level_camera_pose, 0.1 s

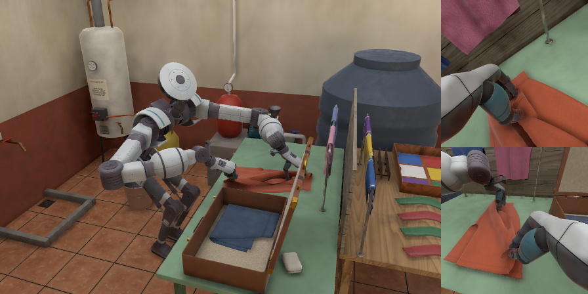R 31 1026 1740, 20 85 49, 92 1 -39, 0, tips 20 45 154, 29 63 155, 6 65 153. L 395 1085 1787, 0 100 0, -95 0 32, 39, tips 22 -26 153, 30 -85 155, 6 -85 154. Base. Camera 1114, -1 44 90, 100 2 0
R508757685520585549592501461000t500500500i500500500m500500500 L599771697500600500405500532039t500500500i500500500m500500500 B500500500

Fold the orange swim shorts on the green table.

Rt505533487i500477490m501492496 L599771697500600500405500532030t499495500i500505500m500504500
